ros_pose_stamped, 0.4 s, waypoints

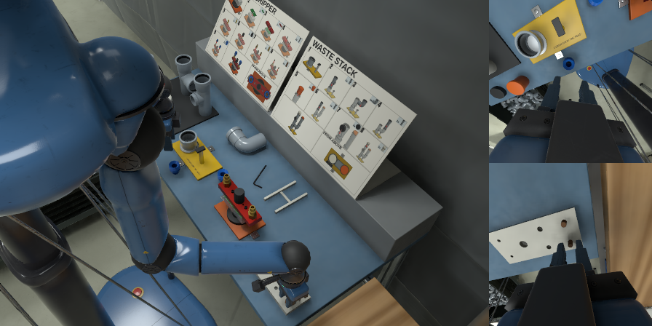R 303 -409 49, 0 0 -100, -25 -97 0, 22. L 368 173 161, 0 0 -100, -71 -71 0, 39. Base. Camera -120 -689 1204, 44 47 -77, 72 -69 0
right_pose: {position: {x: 0.3027, y: -0.4092, z: 0.0495}, orientation: {x: 0.992, y: -0.127, z: 0.001, w: 0.002}}
right_gripper: {position: 0.0219}
left_pose: {position: {x: 0.3676, y: 0.1728, z: 0.1607}, orientation: {x: 0.924, y: -0.382, z: 0.001, w: 0.001}}
left_gripper: {position: 0.0387}
base: {forward: 0.0000, left: 0.0000, turn_left: 0.000}

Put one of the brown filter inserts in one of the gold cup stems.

right_pose: {position: {x: 0.3028, y: -0.4091, z: 0.0330}, orientation: {x: 0.992, y: -0.128, z: 0.001, w: 0.002}}
right_gripper: {position: 0.0069}
